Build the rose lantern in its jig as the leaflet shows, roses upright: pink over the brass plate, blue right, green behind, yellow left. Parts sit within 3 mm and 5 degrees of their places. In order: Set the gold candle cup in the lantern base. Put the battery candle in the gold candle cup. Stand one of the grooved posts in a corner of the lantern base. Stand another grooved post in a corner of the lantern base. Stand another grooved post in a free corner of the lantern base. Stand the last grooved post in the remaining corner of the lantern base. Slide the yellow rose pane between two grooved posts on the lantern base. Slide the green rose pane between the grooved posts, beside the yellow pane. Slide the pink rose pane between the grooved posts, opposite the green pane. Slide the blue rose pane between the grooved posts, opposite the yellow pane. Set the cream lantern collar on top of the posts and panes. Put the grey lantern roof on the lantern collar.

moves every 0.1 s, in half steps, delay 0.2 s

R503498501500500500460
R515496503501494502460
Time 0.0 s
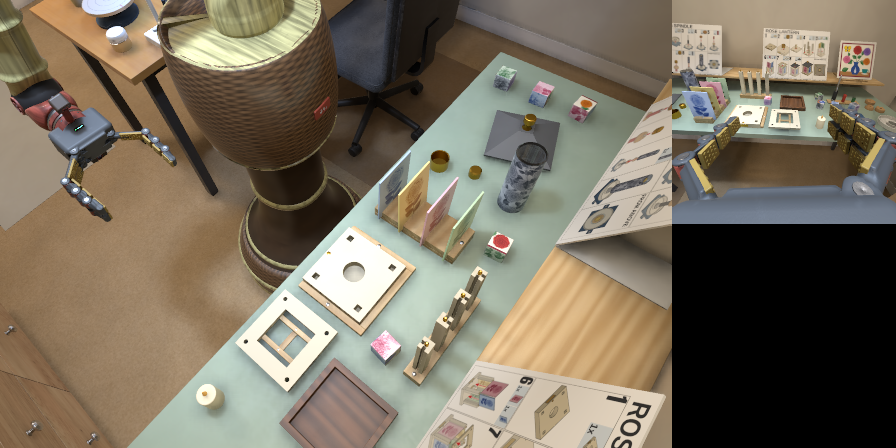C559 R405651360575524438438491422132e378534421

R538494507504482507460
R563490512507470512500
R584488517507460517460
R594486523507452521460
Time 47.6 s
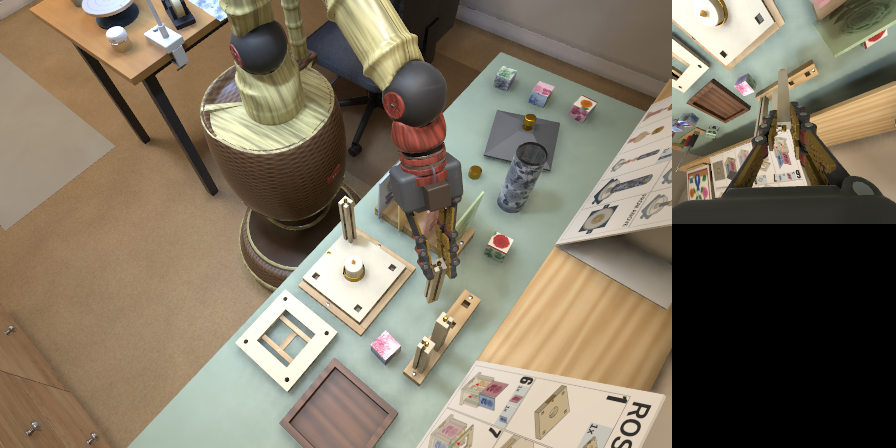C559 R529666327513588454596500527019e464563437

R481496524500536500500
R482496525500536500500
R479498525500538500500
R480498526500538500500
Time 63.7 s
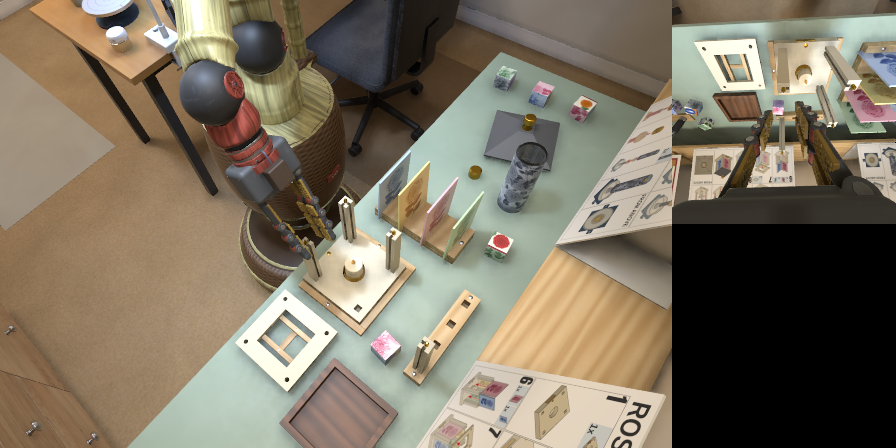C559 R481660336536588469565500576036e445558453

R575494429
R575496429498500496500
R576500430
R575504429
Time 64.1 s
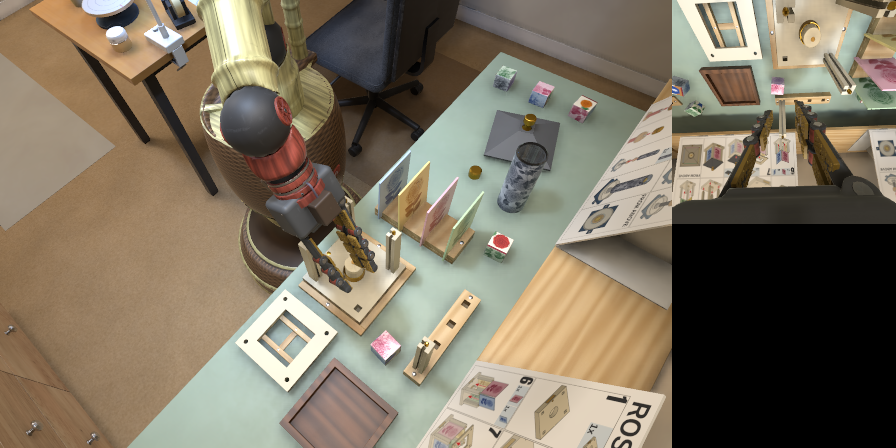C559 R497658320535589470564500577036e450561437

R574508431
R568510437
R548514454
R527518474
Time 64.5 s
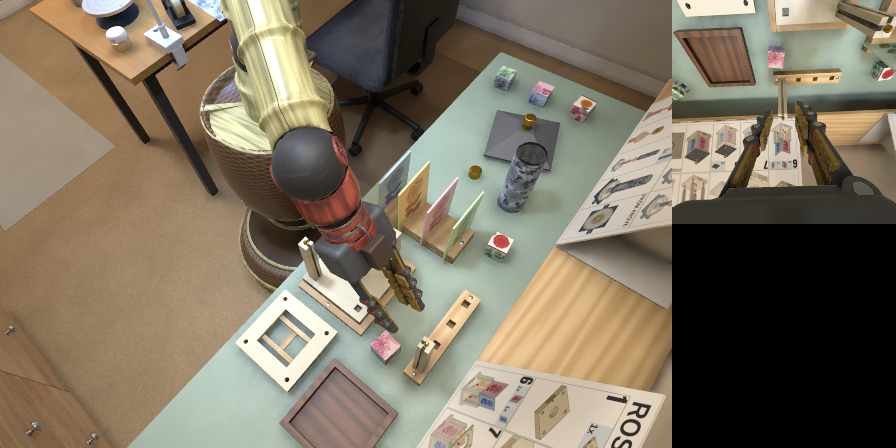C559 R514660304536589471564499577036e458567420

R511510492
hold
hold
hold
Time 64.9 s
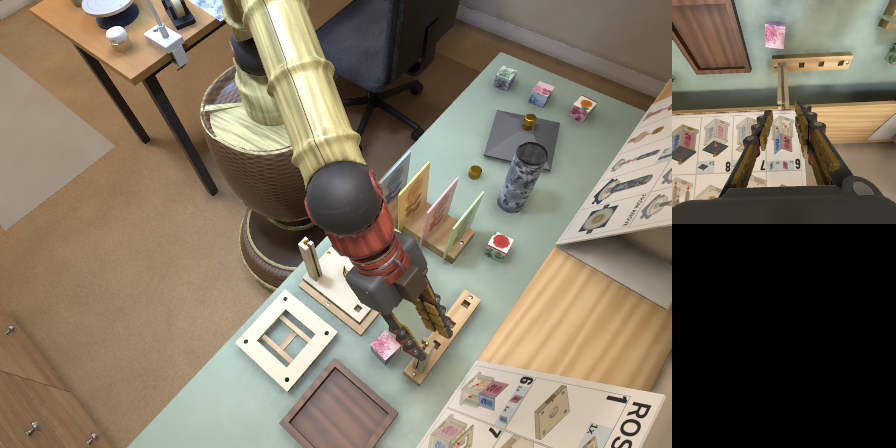C559 R522664297536588470564499577036e462572413

R498512501497500499493
R499526503
R499534503
R501534502500498500500
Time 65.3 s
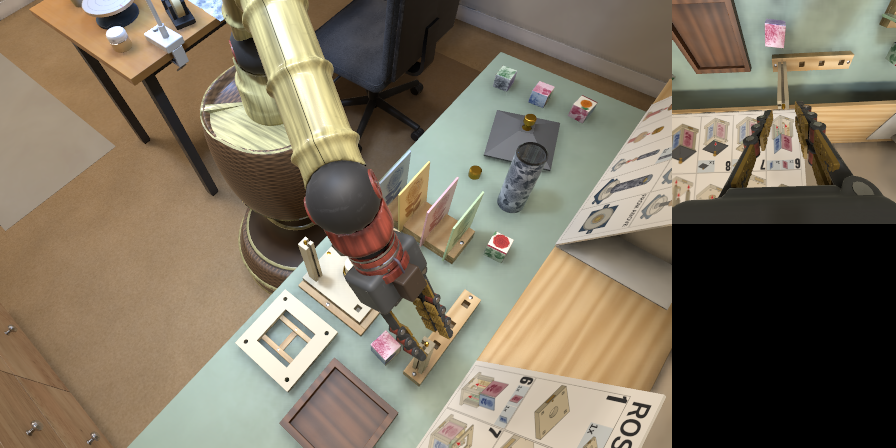C559 R522665297537588469564500577036e462572413

R499530503
R497524504
R498512505
R500502504
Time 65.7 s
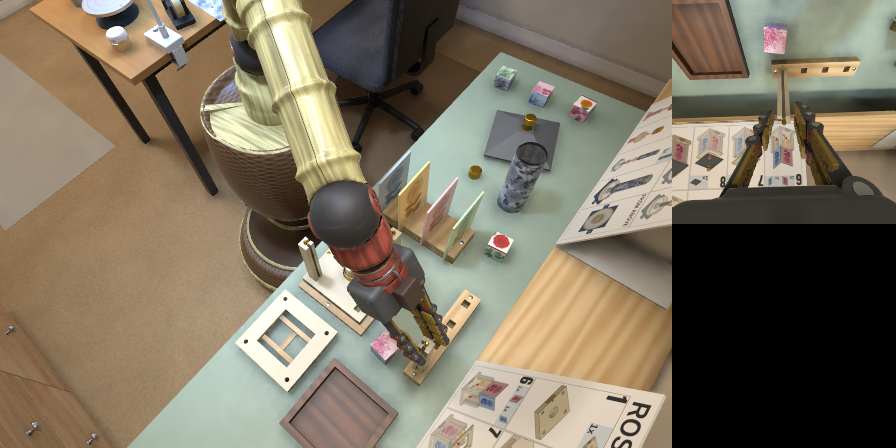C559 R522673297537588470564500577029e463574411

hold
hold
R499496503500500500483
hold
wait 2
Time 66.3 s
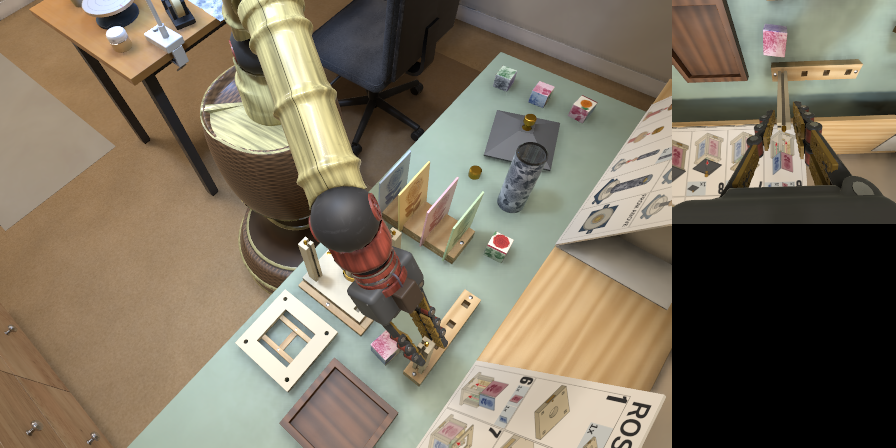C559 R522675297537588470564500577029e463575410

hold
hold
hold
hold
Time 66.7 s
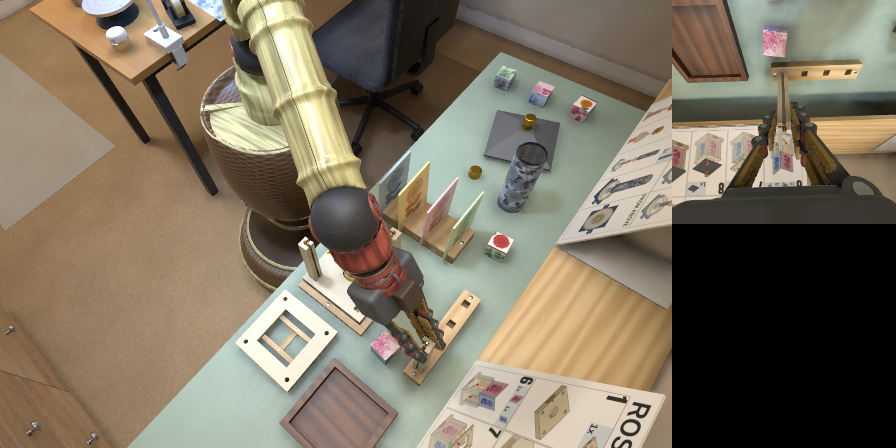C559 R522675297537588470564500577020e463575410

R499492503
R499474503500502500490
R497456504500506500500
R490456512500518500500
R484470522500528500500
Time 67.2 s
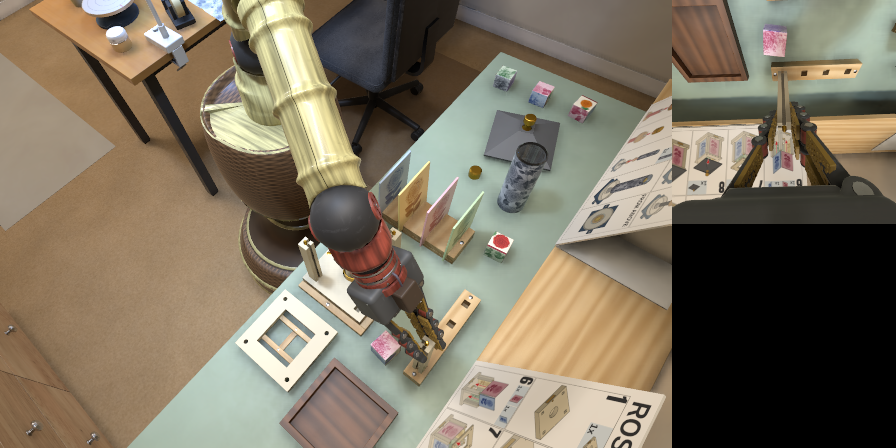C559 R522673297537588470564499577019e463574411

R480478526498534501500
R477482526498536501500
R477486526500538500500
R479488525500538500500
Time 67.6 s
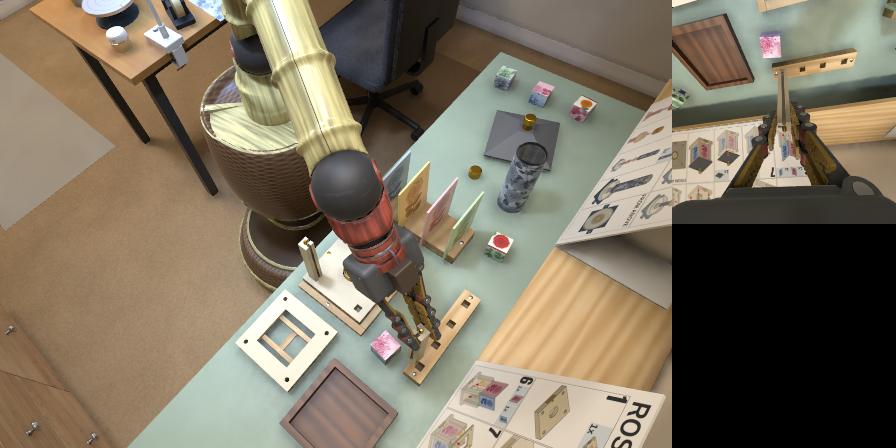C559 R518666301530588462579500561019e461568420

R479490525500536500500
R480490526500536500500
R478492527501538502500
R477490526501538502500
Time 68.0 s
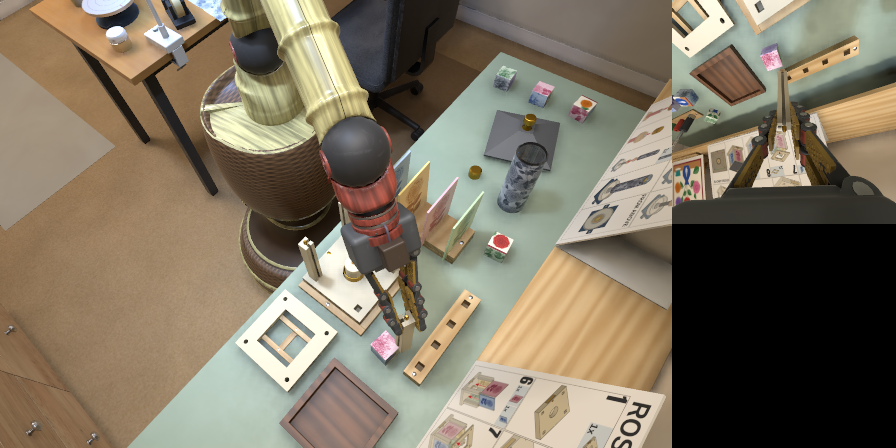C559 R514664305520587455592500540019e461566426

R479492525502538499500
R479492525500538500500
R478494527500536500500
R480494526500536500500
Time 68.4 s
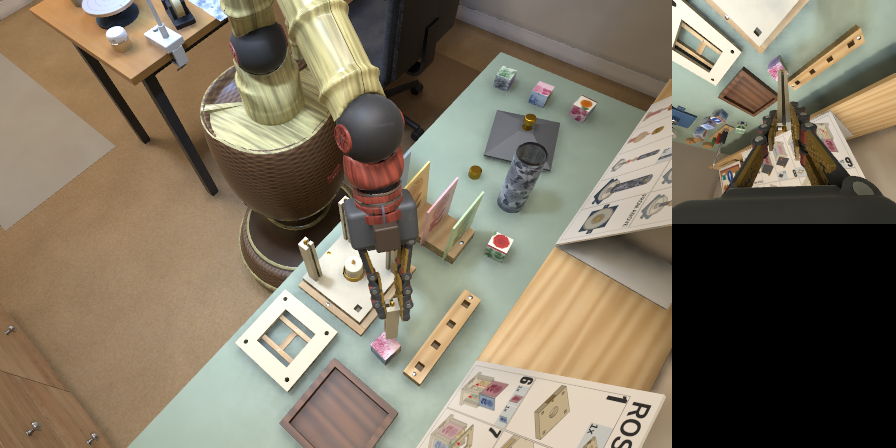C559 R509663311505588452600499509019e461564432

R477494526500538500500
R478498527500538500500
R478498527500538500500
R478498527500536500500
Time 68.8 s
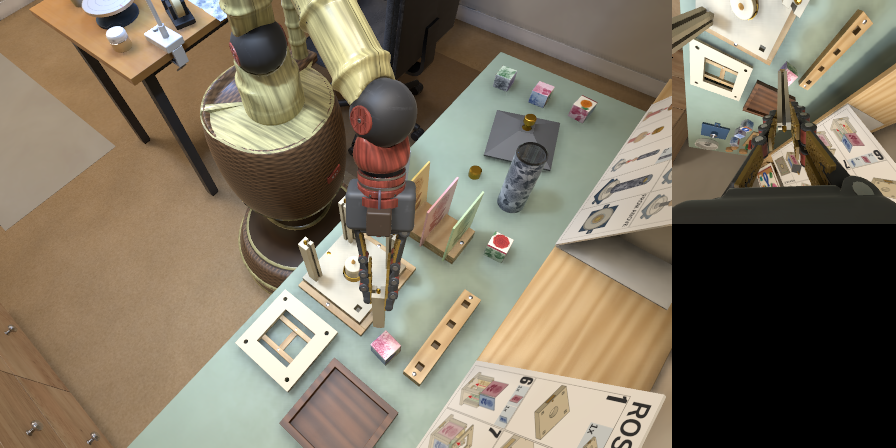C559 R505663315494587452599499485019e461564434

R478500527500536500500
R476504528501538502500
R477510526503536501500
R483516523502532499500
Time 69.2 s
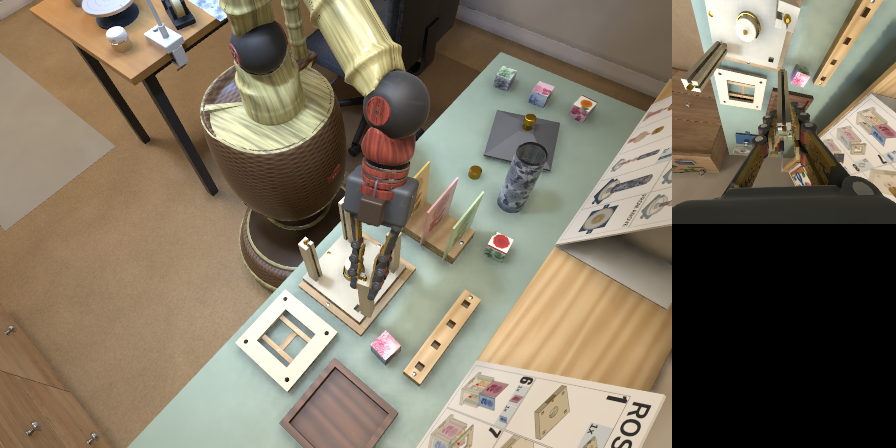C559 R500663321479587456590499456019e463564435

R490518515500524500500
R493518508500516500500
R497510504500508500500
hold
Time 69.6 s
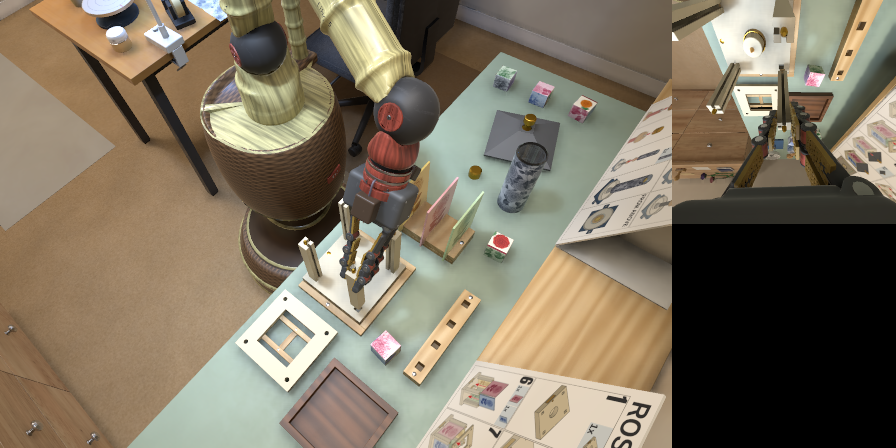C559 R496667325471588462579500439019e464565433

hold
hold
hold
R499500503
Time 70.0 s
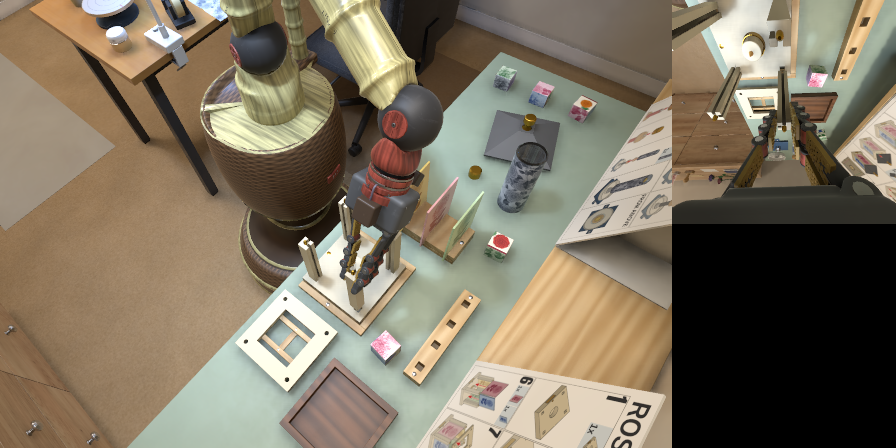C559 R496669325470588463577500436019e465566432

R500504504
R500506504
R499506503
R499508503
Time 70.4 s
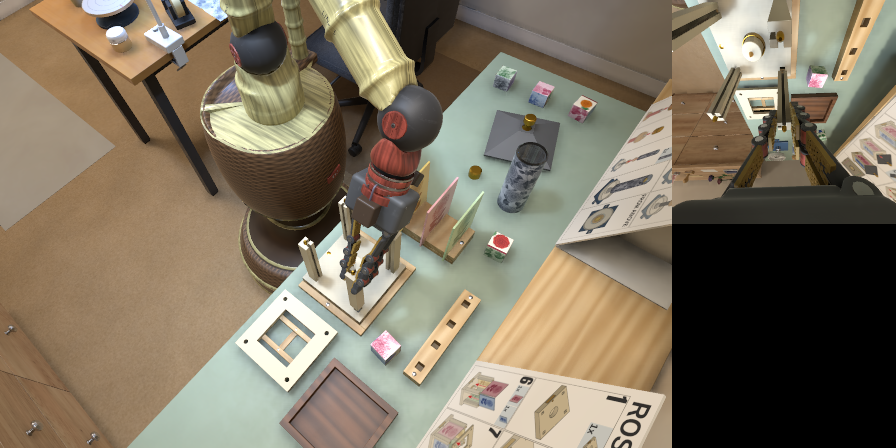C559 R496669325470588463577500436019e465566432

R499510503
R499508503
R499508503
R499508503
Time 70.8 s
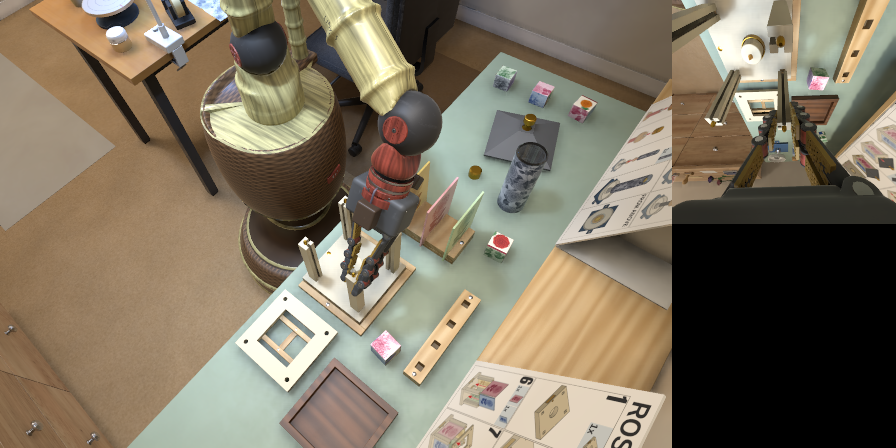C559 R496672325470588463577500436019e466567431

R499508503
R499506503
hold
hold
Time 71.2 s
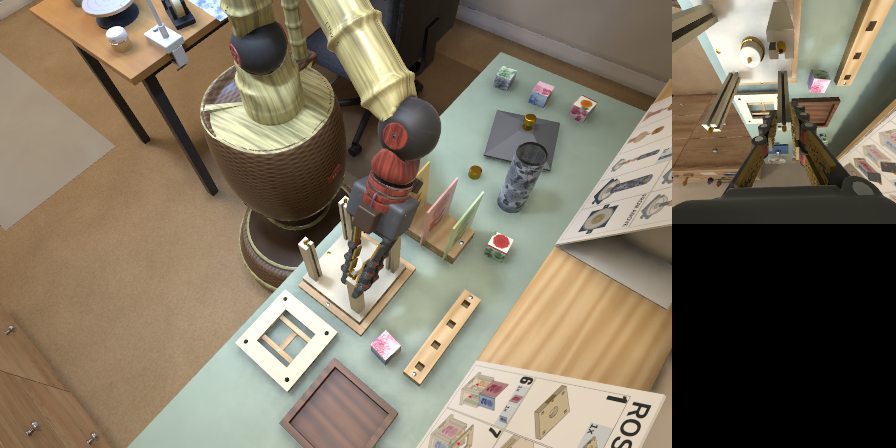C559 R496674325470588463577500436019e466567430

R498500501500500500510
hold
hold
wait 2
R499496503
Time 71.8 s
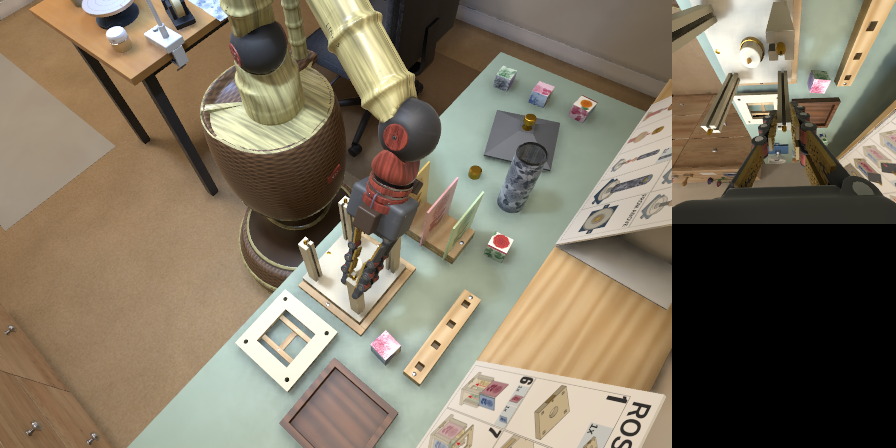C559 R496675325469588463577500436019e466568430

hold
hold
hold
R498474501
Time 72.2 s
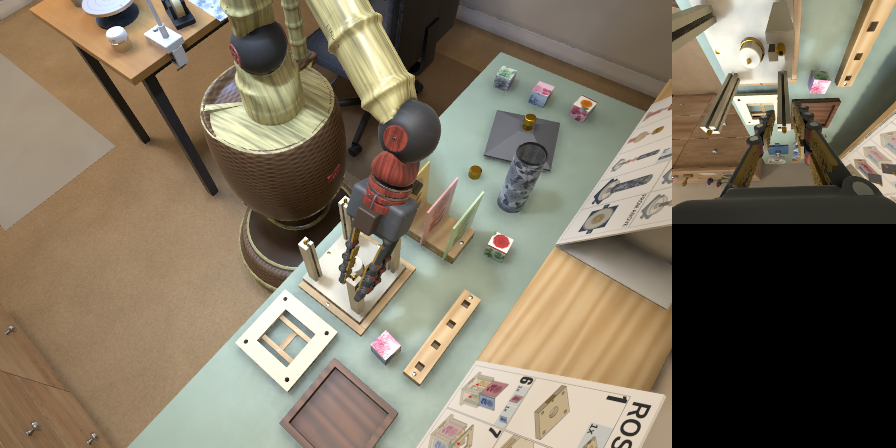C559 R496675325469588463577500436029e466568430

R500450504
R507428517
R519424535501500497500
R534442559
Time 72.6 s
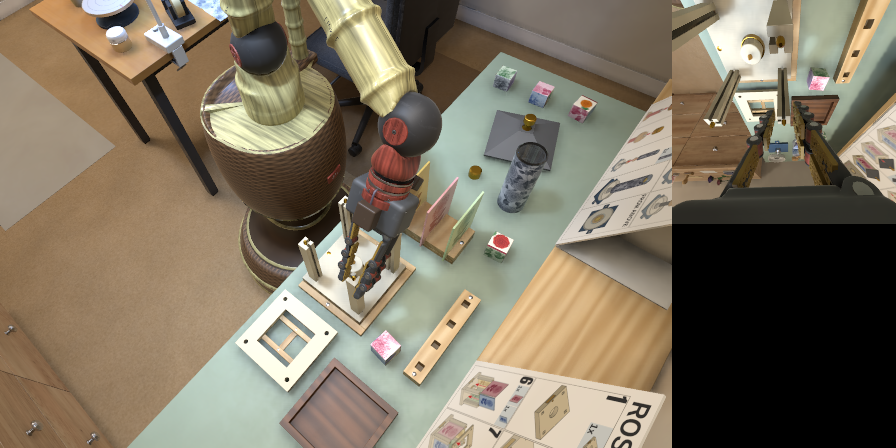C559 R497668326470588463577499436029e464565434

R545466580
R550488591502502499500
R551498593503502496500
R550504594
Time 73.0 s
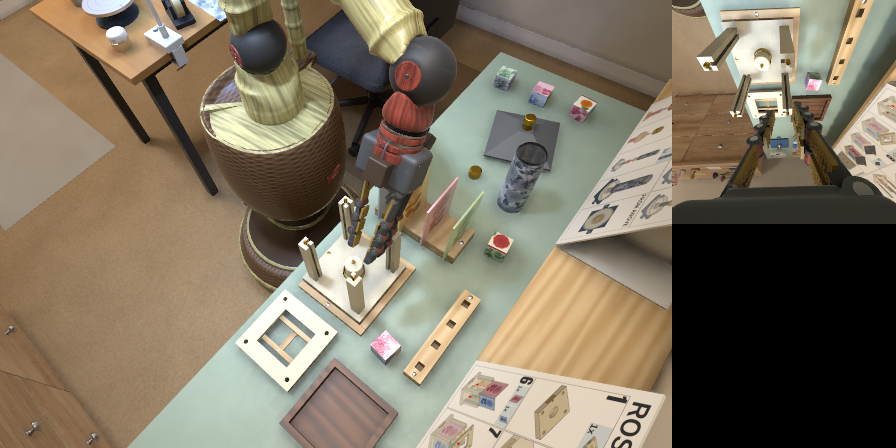C559 R504658339471588462577498436029e462561444

R549508592503500496500
R549514592
R549518589503500496500
R548524586
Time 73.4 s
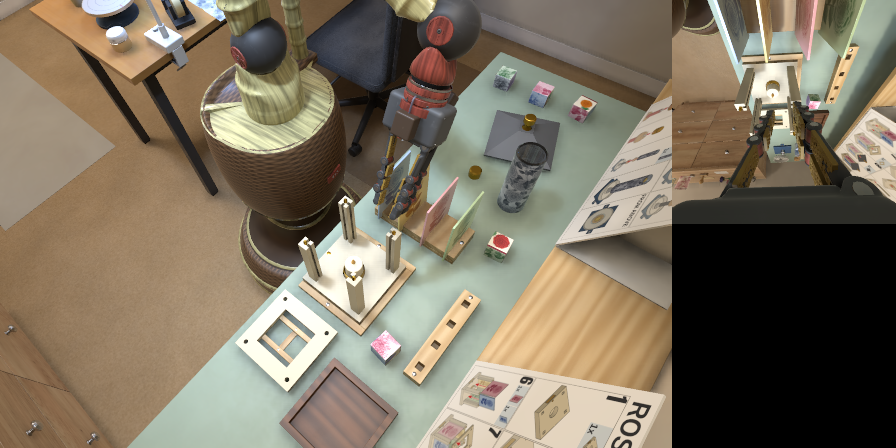C559 R514659357472589463577497436029e461560450

R541528578503502496500
R527532556
R513530529
R504520512
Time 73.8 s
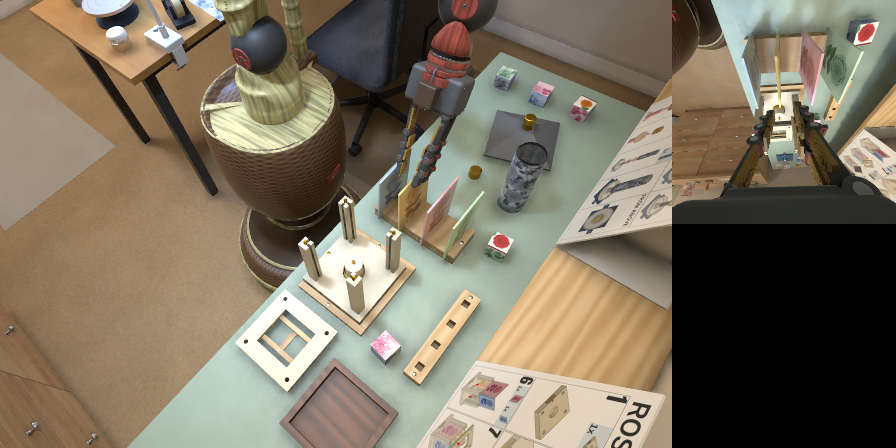C559 R524664375474589463577496436029e462561454

R499508503
hold
hold
hold
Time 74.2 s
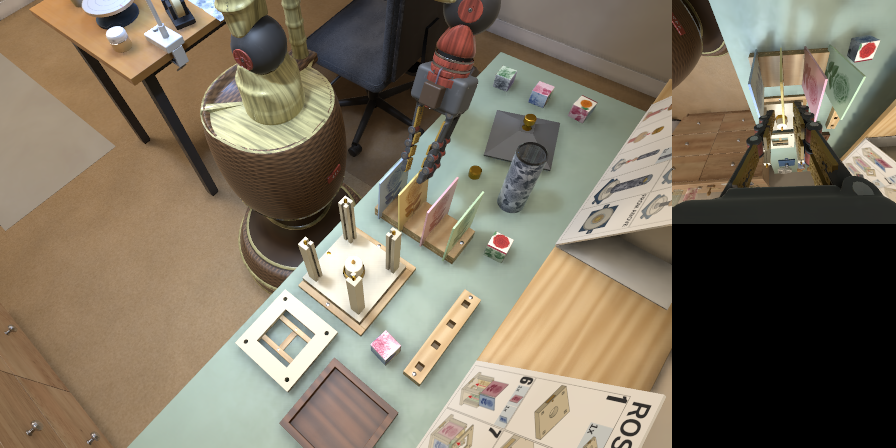C559 R526668379474590464576496435029e464561454

hold
R496498497
hold
R496498497
hold
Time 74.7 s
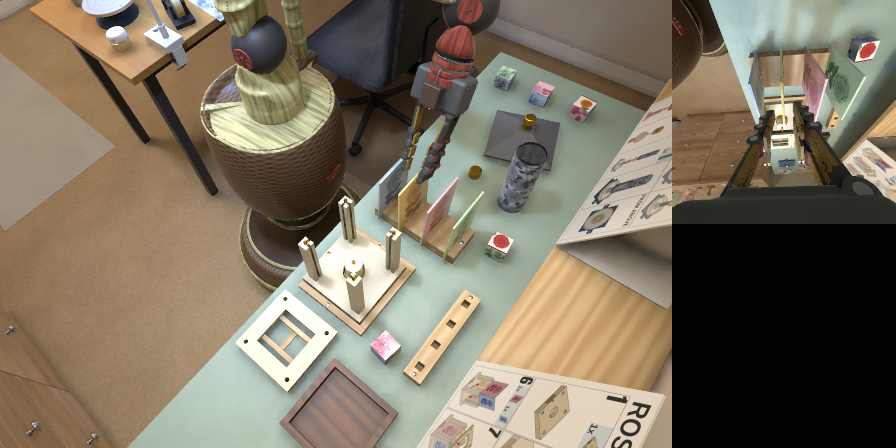C559 R526668379474590464576496435029e464561454

hold
hold
R498516501500500500486
R496534502
R496540500
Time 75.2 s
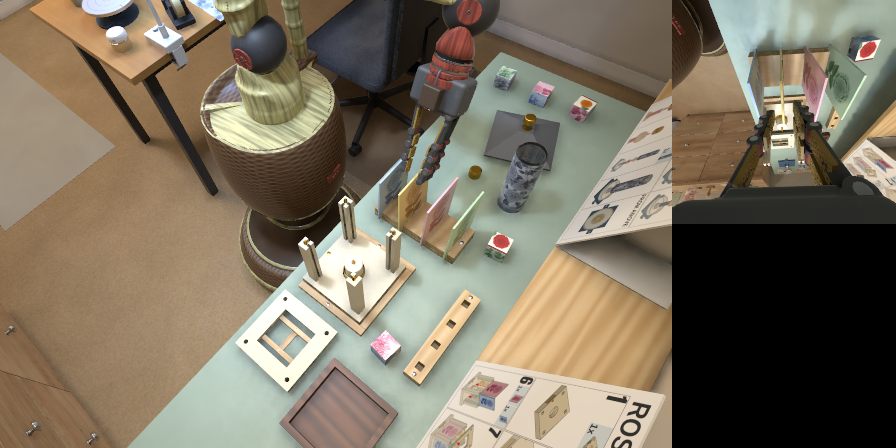C559 R526669378474590464576496435029e464561454

R497532499
R498518501
R498504501
hold
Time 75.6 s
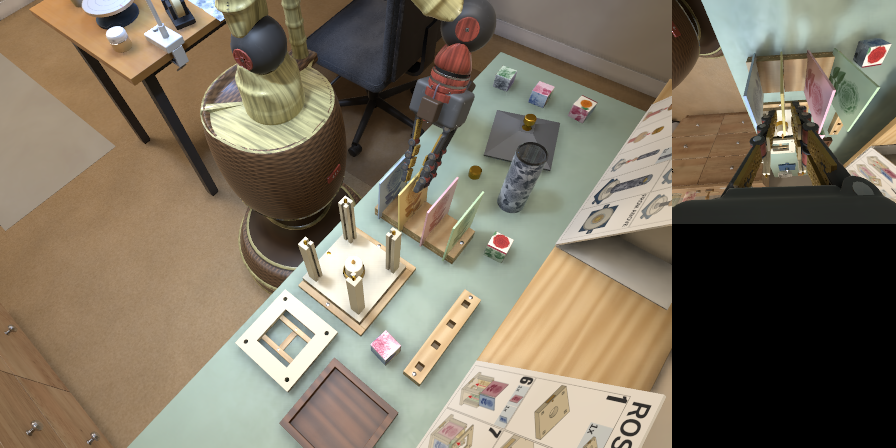C559 R526676378474590464576497435019e466563452

hold
hold
R497498499
hold
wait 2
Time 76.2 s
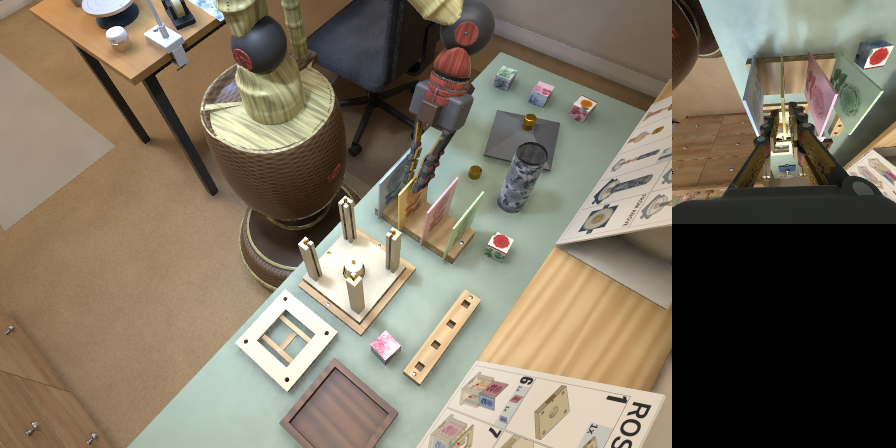C559 R526677378474590464576496435015e467563452

R498496501502500499485
hold
R497498499500500500500
hold
hold
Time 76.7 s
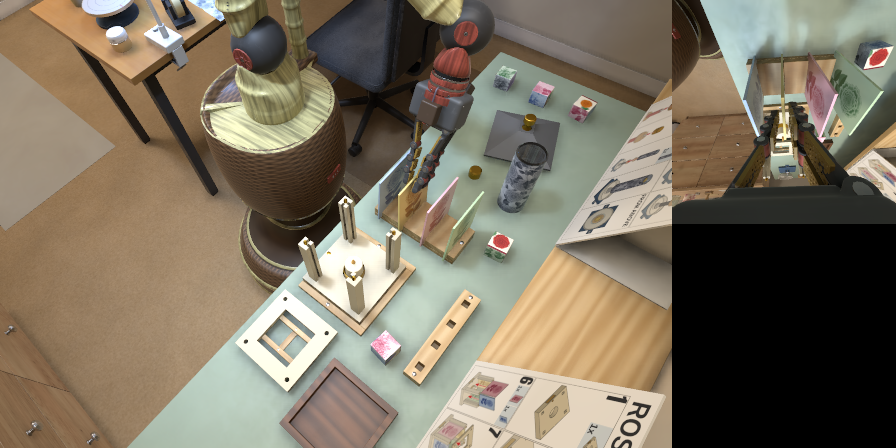C559 R526677379474590465576497435015e467563452

hold
hold
hold
R498484501
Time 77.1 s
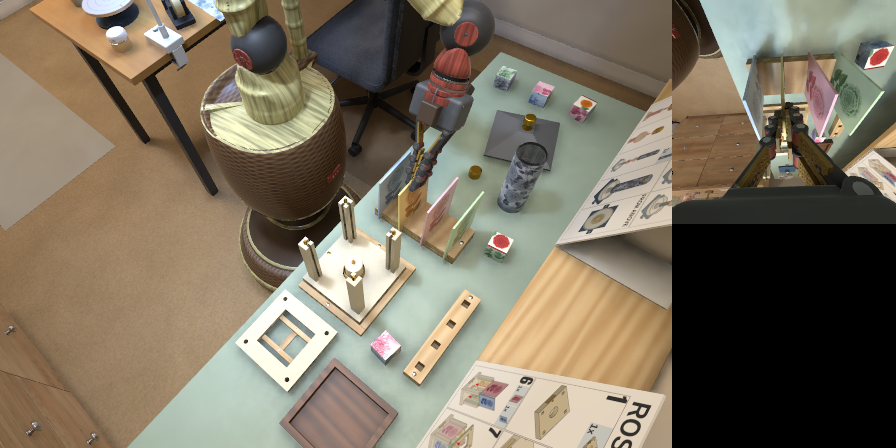C559 R526678378474590465576497435003e467563452

R498462501
R497442499500492500500
R495432498500478500500
R496430497500466500500
